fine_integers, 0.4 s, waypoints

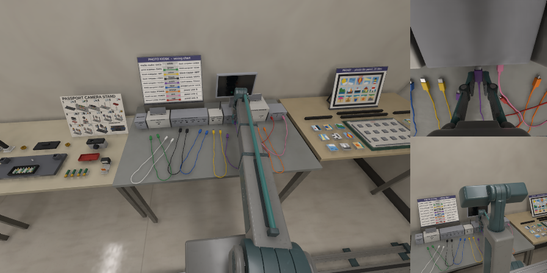R 860 -130 905, 3 0 -100, -1 -100 0, 16. Base. Camera 34 162 1659, 68 -7 -73, -10 -100 0
86041,-13001,90490,-31408,158,-548,1608,0,0,0

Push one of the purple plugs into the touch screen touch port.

86654,-13073,90489,-31412,66,-591,21,2,-20,0
